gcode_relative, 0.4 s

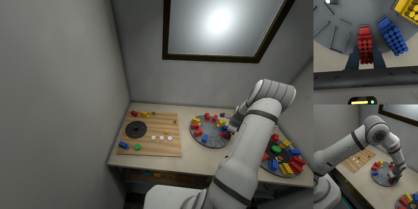R 561 -295 55, 0 0 -100, 87 -50 0, 25. Base. Camera 7 159 807, 73 7 -67, 10 -99 0

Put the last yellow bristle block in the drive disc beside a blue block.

G91 G1 X-0.5 Y1.4 Z1.2 A0.0 B0.0 C0.0 S36.6
